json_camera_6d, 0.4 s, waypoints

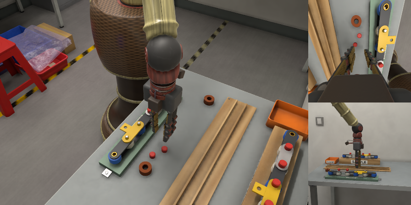R 23 82 788, 1 69 72, -84 -39 38, 33. Base. Camera 1481, -1 -70 -72
{"arm": {"position": [0.023, 0.082, 0.788], "rotation": [-0.541, 0.609, -0.580, -0.841, -0.386, 0.379], "gripper": 0.033}, "base": [0.000, 0.000, 0.000]}

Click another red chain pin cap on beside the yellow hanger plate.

{"arm": {"position": [0.032, 0.127, 0.803], "rotation": [-0.540, 0.604, -0.585, -0.841, -0.380, 0.385], "gripper": 0.033}, "base": [0.000, 0.000, 0.000]}
